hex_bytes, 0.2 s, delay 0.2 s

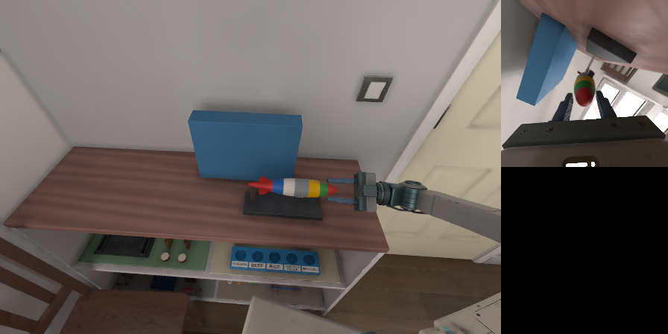R 240 544 434, -99 3 12, -8 54 -84, 44. Base. Head 17 46. Camera 1493, 0 72 70, 100 0 0

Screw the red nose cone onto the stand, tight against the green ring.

800800800800800800A3C800800800800800
